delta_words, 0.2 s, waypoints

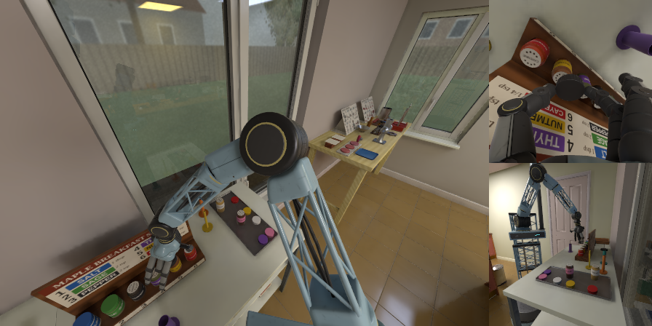R -329 750 346, -22 98 1, -20 -3 -98, 51, tips 0 -39 176, 30 95 176, 0 35 178, -30 94 176. Base. Camera 928, 0 57 82, 100 0 0

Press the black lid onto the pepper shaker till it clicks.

R left 48 near 30 ccw 2 close 15t500507499i500500500m500491498r500500501 B500500500
